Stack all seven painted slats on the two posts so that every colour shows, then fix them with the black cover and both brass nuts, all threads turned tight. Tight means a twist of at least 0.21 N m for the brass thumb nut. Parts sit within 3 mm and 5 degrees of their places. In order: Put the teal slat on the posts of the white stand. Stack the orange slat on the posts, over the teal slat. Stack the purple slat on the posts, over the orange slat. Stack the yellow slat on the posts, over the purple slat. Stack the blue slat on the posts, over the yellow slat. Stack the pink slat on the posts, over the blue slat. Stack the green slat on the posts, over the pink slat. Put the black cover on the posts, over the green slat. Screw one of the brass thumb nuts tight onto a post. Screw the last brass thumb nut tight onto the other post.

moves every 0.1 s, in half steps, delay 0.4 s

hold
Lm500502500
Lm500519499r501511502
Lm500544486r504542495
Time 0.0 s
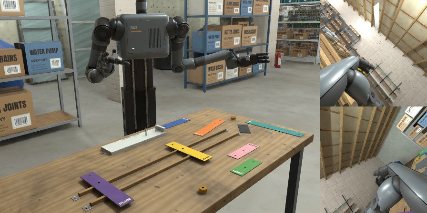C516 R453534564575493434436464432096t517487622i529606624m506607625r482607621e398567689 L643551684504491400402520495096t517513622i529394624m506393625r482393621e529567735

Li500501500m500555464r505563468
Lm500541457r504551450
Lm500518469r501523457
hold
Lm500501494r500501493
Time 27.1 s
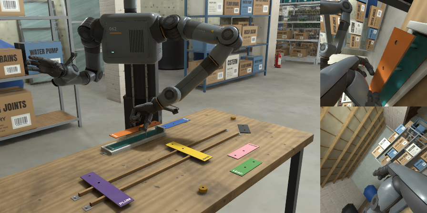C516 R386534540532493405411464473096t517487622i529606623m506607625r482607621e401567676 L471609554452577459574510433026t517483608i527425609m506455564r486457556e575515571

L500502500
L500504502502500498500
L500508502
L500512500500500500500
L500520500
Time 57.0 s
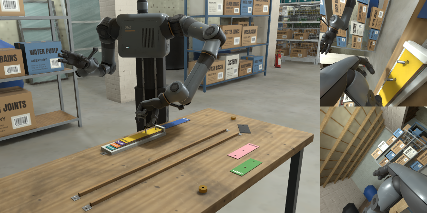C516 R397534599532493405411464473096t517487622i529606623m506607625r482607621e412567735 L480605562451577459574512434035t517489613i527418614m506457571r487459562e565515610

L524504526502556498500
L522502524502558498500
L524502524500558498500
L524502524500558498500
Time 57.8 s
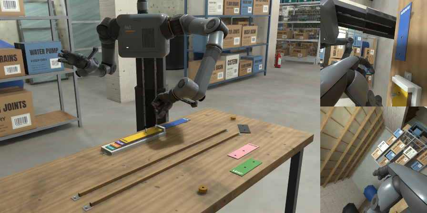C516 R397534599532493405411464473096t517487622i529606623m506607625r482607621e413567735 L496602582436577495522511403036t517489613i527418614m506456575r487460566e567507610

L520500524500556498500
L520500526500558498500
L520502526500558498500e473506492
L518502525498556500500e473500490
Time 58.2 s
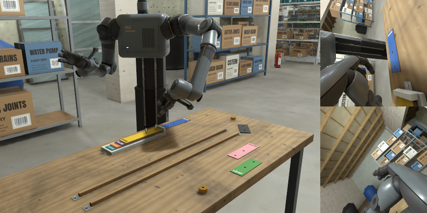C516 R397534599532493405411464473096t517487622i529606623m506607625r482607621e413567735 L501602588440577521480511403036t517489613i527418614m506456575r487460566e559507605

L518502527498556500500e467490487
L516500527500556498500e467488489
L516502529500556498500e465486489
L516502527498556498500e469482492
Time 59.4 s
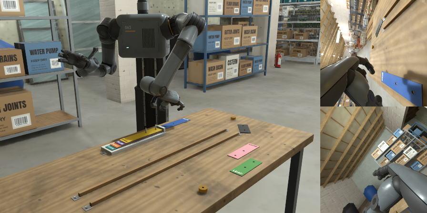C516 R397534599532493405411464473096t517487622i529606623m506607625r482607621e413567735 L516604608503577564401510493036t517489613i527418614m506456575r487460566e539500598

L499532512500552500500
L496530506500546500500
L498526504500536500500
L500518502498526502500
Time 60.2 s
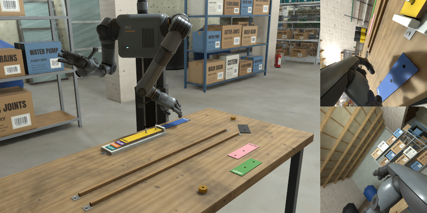C516 R397534599532493405411464473096t517487622i529606623m506607625r482607621e413567735 L520614614545577545422509562036t517490613i527418614m506456575r487460566e524503598

hold
L502502500
L506510502
L510518505e512522501
L510526507e520532502
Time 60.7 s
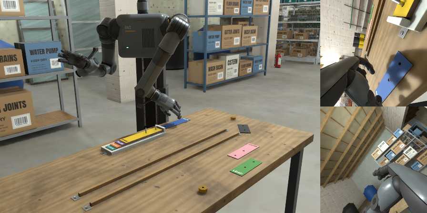C516 R397534599532493405411464473096t517487622i529606623m506607625r482607621e413567735 L520615614548578542427509567036t517490613i527418614m506456575r487460566e521504598

L508528505e514534503
L504524502
L502518500
L500512500
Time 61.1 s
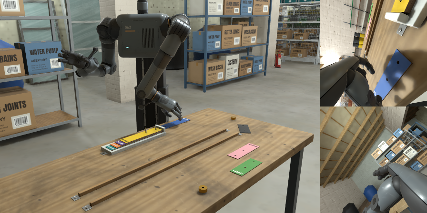C516 R397534599532493405411464473096t517487622i529606623m506607625r482607621e413567735 L521618614548577542427509567036t517489613i527418614m506456575r487460566e522506598

L500508500
L500504500
hold
hold
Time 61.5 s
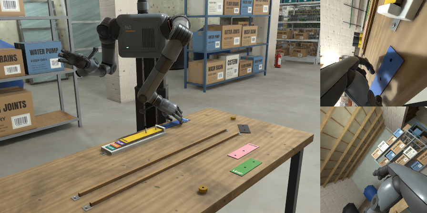C516 R397534599532493405411464473096t517487622i529606623m506607625r482607621e413567735 L522623615548577542426509567036t517489613i527418614m506456575r487460566e524512598

hold
L500504500t501494495i500505495
L500506500t501489495i499511495
L500506500t500489496i499511496
L500504500t500501500i500499500
Lt501496498i500504498m500500498r500500498
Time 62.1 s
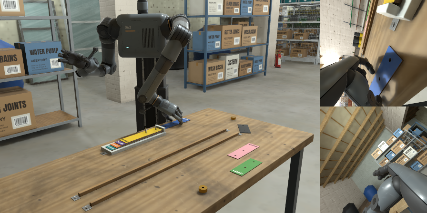C516 R397534599532493405411464473096t517487622i529606623m506607625r482607621e413567735 L522623615548577541426509567036t517490613i527418614m506456575r487460566e524513599

Lt501493498i500507497m500500497r500500497
Lm500500497
Lt500490497i499509497m500500497r500500497
Lt501490497m500500497r500500497
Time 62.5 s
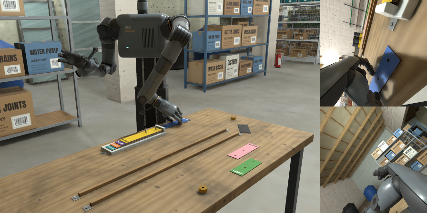C516 R397534599532493405411464473096t517487622i529606623m506607625r482607621e413567735 L522624615548578542426509567026t517483609i527425610m506456575r487460566e523513599

Lm500500497
L500500500t502489497i499511496m500500497r500500497
L500496500t502487497i499512496m500500497
L500488500500498500500i499513496m500500497r500499497
L500460500500490500500t503486496m500500497
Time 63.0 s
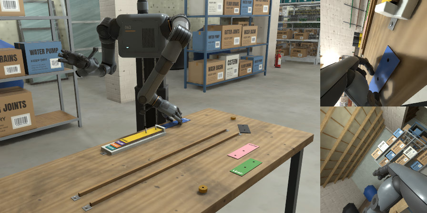C516 R397534599532493405411464473096t517487622i529606623m506607625r482607621e413567735 L522624615548578541426509567026t516483608i527425609m506456570r487460562e523513599

L502432498500480500500t503485496i499514495
L502430494500466500500m500499498r500499499
L501442492500452500500
L493452483502446500500
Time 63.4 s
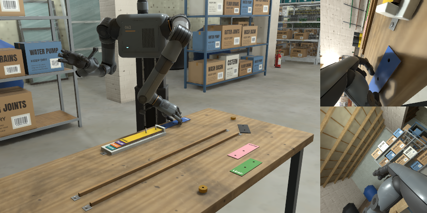C516 R397534599532493405411464473096t517487622i529606623m506607625r482607621e413567735 L522623615547578542426509567026t516483608i527425609m506456566r487459559e524513599

L486460475502446500500
L478468468502446500500
L475476466502446500500
L471484464500448500500
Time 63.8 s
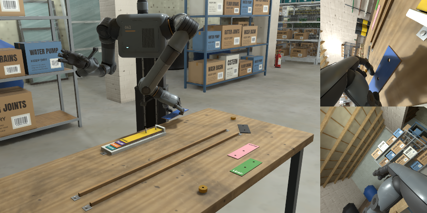C516 R397534599532493405411464473096t517487622i529606623m506607625r482607621e413567735 L521609615535578551412509546026t516483608i527425610m506455564r487458557e533503598

L471490464500448500500
L471494464502446500500
L471496464500446502500
L471498466500448502500
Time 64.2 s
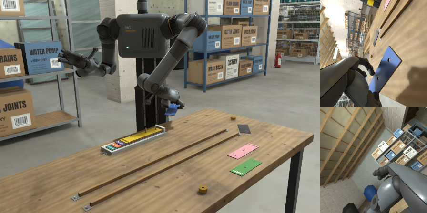C516 R397534599532493405411464473096t517487622i529606623m506607625r482607621e413567735 L516602608511578562401509507026t516483608i527425610m506455564r487458557e541501599

L471498466500448500500e506520502
L469498466500446500500e506518502
L469500466500446502500
L469500466500446502500
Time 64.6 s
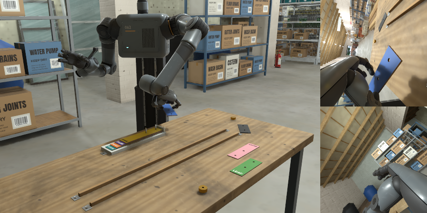C516 R397534599532493405411464473096t517487622i529606623m506607625r482607621e413567735 L508600600486578561406509467026t516483608i527425610m506455564r487458557e543506600

L468500468500446502500
L468498468500446502500
L468498468500448502500
L466498467500448500500
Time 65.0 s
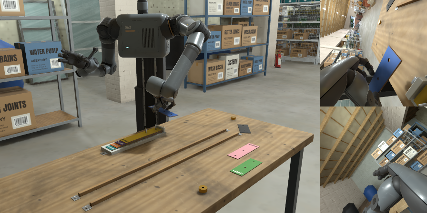C516 R397534599532493405411464473096t517487622i529606623m506607625r482607621e413567735 L500600592463578551427509432026t516483608i527425610m506455564r487458557e545510600

L466498467500446500500
L466498467500446502500
L466500469500448502500e525502510
L466500469500448502500e525500510
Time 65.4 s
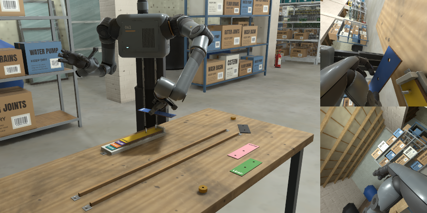C516 R398534599532493405411464473096t517487622i529606623m506607625r482607621e413567735 L493600584446578531460509409026t516483608i527425610m506455564r487458557e549514602

L464500469500446502500t504486497i499515494r500499499e527502512
L464500469500446502500
L462502469500446502500
L464504469498448502500
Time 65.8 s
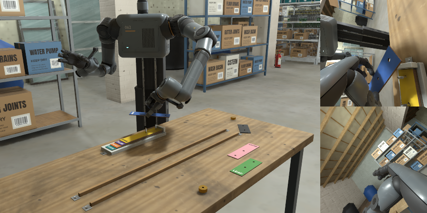C516 R398534599532493405411464473096t517487622i529606623m506607625r482607621e413567735 L485600576438578507500509400026t516483608i527425610m506455564r487458557e554516604

L464508471498448502500
L473514480498456500500
L485520491500466500500
L492520497500474502500
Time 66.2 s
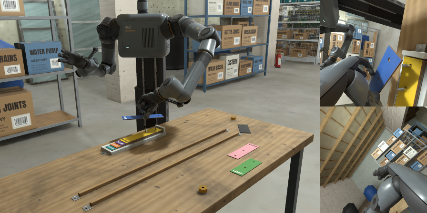C516 R397534599532493405411464473096t517487622i529606623m506607625r482607621e412567735 L477601568440578482540510409027t517483609i527425609m506455564r486457556e560517607

L496516502498482502500
L500508502498490500500
L500502502
hold
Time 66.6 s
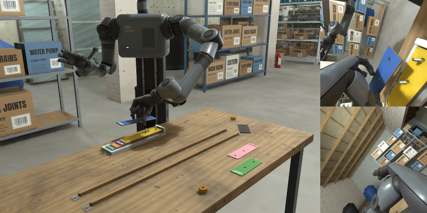C516 R397534599532493405411464473096t517487622i529606623m506607625r482607621e412567735 L471604562450578463567509427027t517483609i527425609m506455564r486457556e563520610

hold
L510504497502502498500
L525508494504502496500
L531512490504500496500
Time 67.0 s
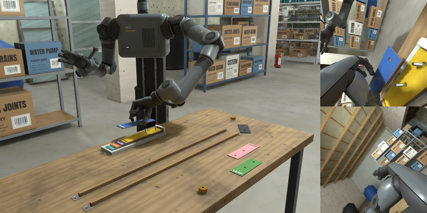C516 R398534599532493405411464473096t517487622i529606623m506607625r482607621e412567735 L471606562453578458574509433027t517483609i527425609m506455564r486457556e565522611

L531514490504500494500
L523514494
L512512495
L506510500
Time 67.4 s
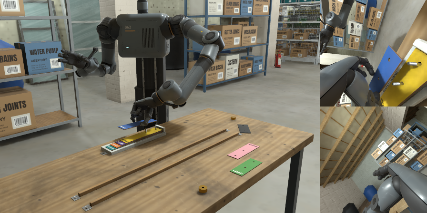C516 R397534599532493405411464473096t517487622i529606623m506607625r482607621e413567735 L473607562454579460573509433027t517483609i527425609m506455564r486457556e565522611

L502506500
hold
hold
hold
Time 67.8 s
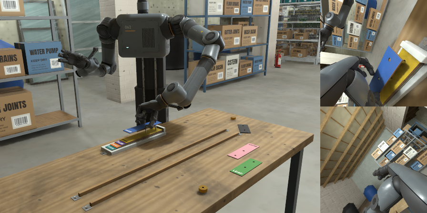C516 R397534599532493405411464473096t517487622i529606623m506607625r482607621e413567735 L478610560456581462574509433027t517483609i527425609m506455564r486457556e565522611

L498502502
L498504502
L500508500
L500512500
L500526502
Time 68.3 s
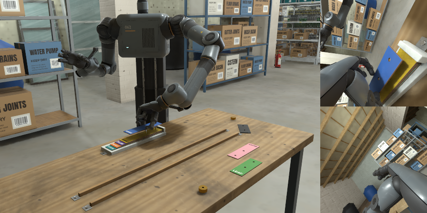C516 R397534599532493405411464473096t517487622i529606623m506607625r482607621e413567735 L479611560456581462574508433027t517483609i527425609m506455564r486457556e565523611

L500538500
L500530500
L502516500
L502514500
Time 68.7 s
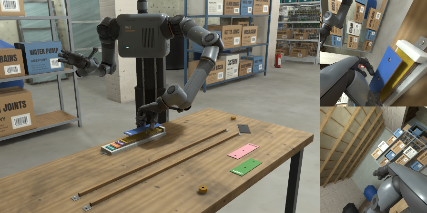C516 R397534599532493405411464473096t517487622i529606623m506607625r482607621e413567735 L478613560456581462574509433027t517483609i527425609m506455564r486457556e564524611

hold
hold
L504506500500498500500
L504498500500496500500
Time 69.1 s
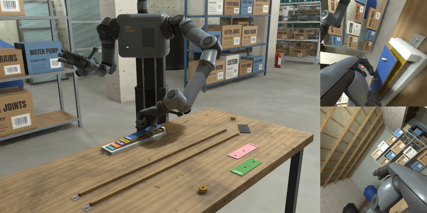C516 R397534600532493405411464473096t517487622i529606623m506607625r482607621e412567735 L478617560455581461574509433027t516483608i527425609m506455564r486457556e562527612

L500494498
hold
L502500502
L500504502
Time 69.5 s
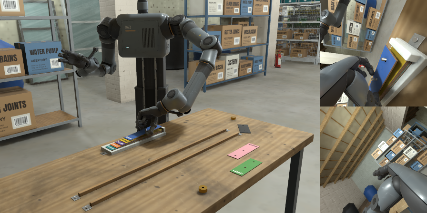C516 R397534599532493405411464473096t517487622i529606623m506607625r482607621e412567735 L479617560456581461574509433027t516484609i527425609m506455564r486457556e562527612

L500510500
L500510500
L500506500
hold
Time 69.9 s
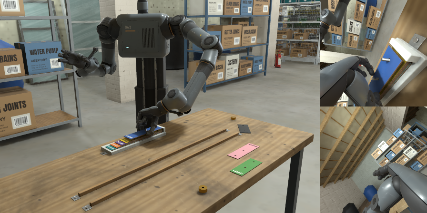C516 R397534599532493405411464473096t517487622i529606623m506607625r482607621e413567735 L479617560456581461575509434027t517484609i527425609m506455564r486457556e563527612

hold
hold
Lt502488497i499510496
L500498500t501496499i500504499
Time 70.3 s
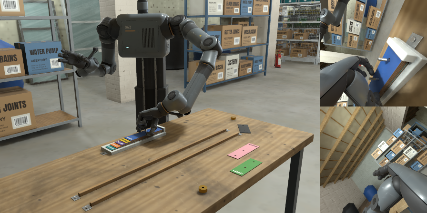C516 R397534599532493405411464473096t517487622i529606623m506607625r482607621e413567735 L479619560456581461575509434027t517484609i527425609m506455564r486457556e562528612

L500496500t500501500i500499500
L500490500t500502500
L500478500t500503500i500497500
L500470500t500506504i501494504m500501504r500501503
L500472500t500504503i500494505m500500506r500501505e510474497
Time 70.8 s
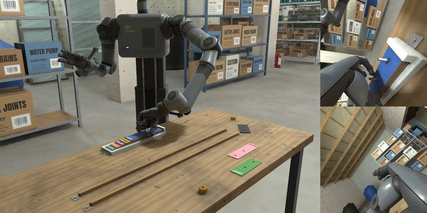C516 R397534599532493405411464473096t517487622i529606623m506607625r482607621e413567735 L479618560456581461575509434027t517484609i527425609m506455564r486457556e562528612

L500470500t500503503m500500506r500501505
L500456500m500500506r500501505
L500442500t500500501m500501505r500501505
L500452502m500501504r500501504
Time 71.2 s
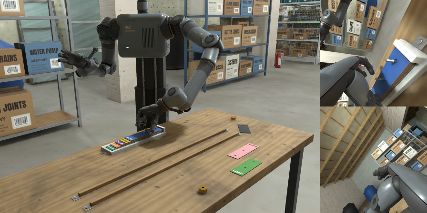C516 R397534599532493405411464473096t517487622i529606623m506607625r482607621e413567735 L479614560456581461575509434033t517488611i527421611m506455566r487458558e564525612

L500468502r500501503
L500484500
hold
hold
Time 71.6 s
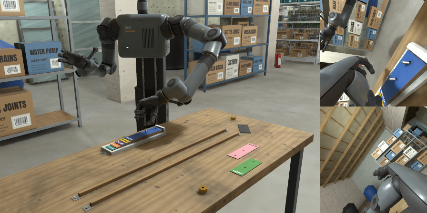C516 R397534599532493405411464473096t517487622i529606623m506607625r482607621e413567735 L479603560456581460575509434036t517490613i527418614m506456573r487459564e567518612

hold
hold
B504500506
B510500516
B517500529
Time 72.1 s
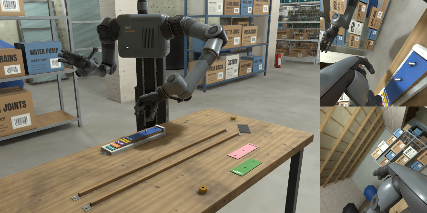C516 R397534599532493405411464473096t517487622i529606623m506607625r482607621e413567735 L479601560456581461575509434035t517489613i527418614m506456574r487460566e568515612

L502504494 B524501540
R503502492 L504502494 B530501550
L504502496 B535502558
R504500496 B540502564
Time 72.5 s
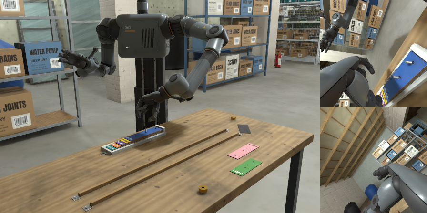C516 R400534595535493406412464470096t517487622i529606623m506607625r482607621e412567732 L482600558457581459577508437035t517489613i527418614m506456574r487460566e570515611

L502500500 B544503570
L502502498500498500500 B545503573
B547504576
B548504577
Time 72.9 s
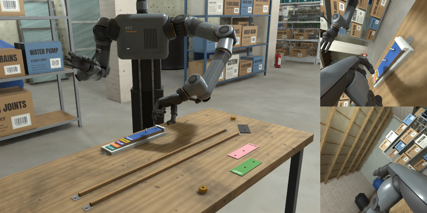C516 R417534569549493413418464456096t517487622i529606623m506607625r482607621e407567710 L504600546464581453586509450035t517489613i527418614m506456574r487460566e580515613

B547504575
B545503571
B543503567
B539503562
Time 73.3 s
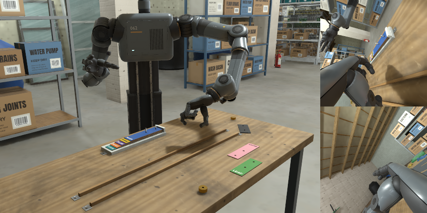C516 R447534538568493427430464438096t517487622i529606623m506607625r482607621e406568673 L538601536477581446596508472035t517489613i527418614m506456574r487460566e596515619

L500498502 B534502555
B529502545
B523502535
R494498504 L496498502 B516501525
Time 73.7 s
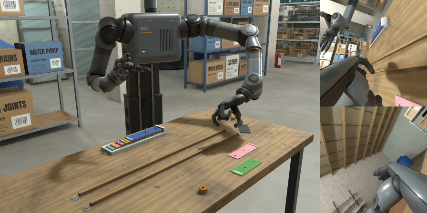C516 R483534515582493443445464425096t517487622i529606623m506607625r482607621e412568637 L571601533489581442599509493035t517489613i527418614m506456574r487460566e610515627

B509501512
R492498503 L494496500
hold
hold
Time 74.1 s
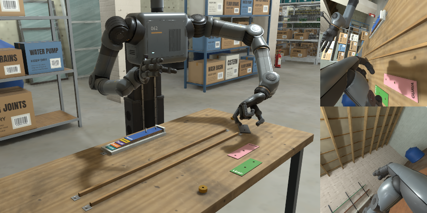C516 R507534506589493455456464418096t517487622i529606623m506607625r482607621e421568615 L592601535497581441599509507035t517489613i527418614m506456574r487460566e618515635

L500500502500502500500
hold
hold
hold
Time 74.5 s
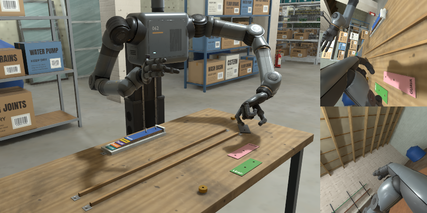C516 R508534505589493456456464418096t517487622i529606623m506607625r482607621e422567612 L593601535497581441599509507035t517489613i527418614m506456574r487460566e620515635

hold
L496500500500490500500 B500500500
L494500496500480500500
L491500491500466500500
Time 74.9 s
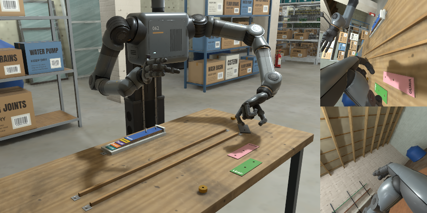C516 R508534505590493456457464417096t517487622i529606623m506607625r482607621e422567612 L593601535497581441599509507035t517489613i527418614m506456574r487460566e620515635

L487500487500452500500
L485502487502446502500
L485500485500446502500
L485500485500446500500
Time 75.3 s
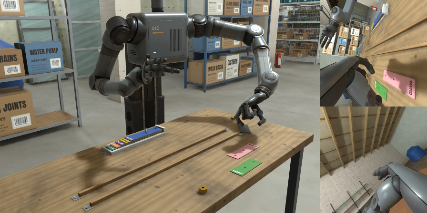C516 R508534505590493456457464417096t517487622i529606623m506607625r482607621e422567612 L593601535504581441598508518035t517489613i527418614m506456574r487460566e620516637

L485502487500446500500
L485504485500446502500
L487506485500446502500
L487508487500444500500
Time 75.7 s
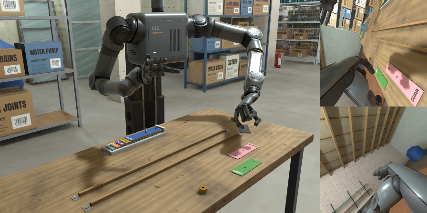C516 R508534505590493456457464417096t517487622i529606623m506607625r482607621e422567612 L590601531525582448583509555035t517489613i527418614m506456575r487460566e620520641

L489512489500446500500
L491514489500446500500
L493516489500446502500e465548459
L495516492500446502500e461544457
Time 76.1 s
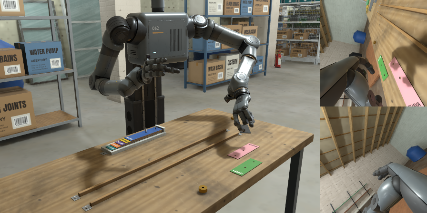C516 R508534505590493456457464417096t517487622i529606623m506607625r482607621e422567612 L588603529543582464554509584035t517489613i527418614m506456575r487460566e617529640

L496518494500446500500e455546456
L496518496500446500500e451544456
L498518494500446500500e447538454
L498518496500446500500e445534454
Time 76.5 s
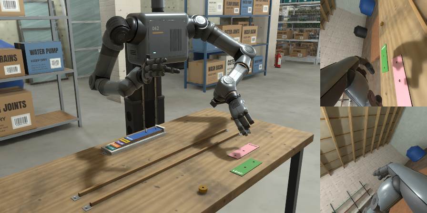C516 R508534505590493456457464417096t517487622i529606623m506607625r482607621e422567612 L587606527554583484516508598035t517489613i527418614m506456575r487460566e610540633

L498518496500448502500e443530456
L500518496500448502500e441524453
L500518496500448500500
L500514498500456500500
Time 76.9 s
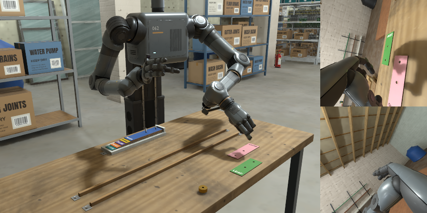C516 R508534505589493456457464417096t517487622i529606623m506607625r482607621e422567612 L586610527555583507475508596035t517489613i527418614m506456575r487460566e599550624

L500510498500466500500
L500508500500474500500
L500506500500482500500
hold
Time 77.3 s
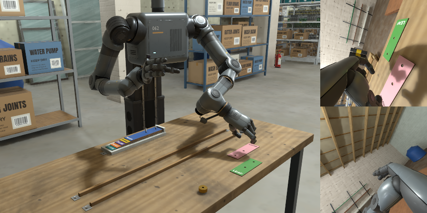C516 R508534505589493456457464417096t517487622i529606623m506607625r482607621e422567612 L586614526547584528439508579035t517489613i527418614m506456575r487460566e587555614

L500500498500498500500
hold
hold
L500512504
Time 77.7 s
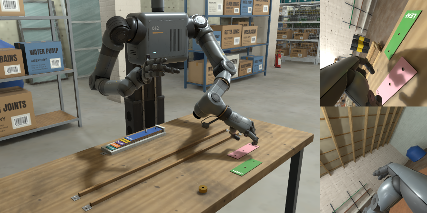C516 R508534505590493456457464417096t517487622i529606623m506607625r482607621e422567612 L586615526541584536426508567035t517489613i527418614m506456575r487460566e579556609

L498524506
L498530506500502500500
L498532506
L498528504
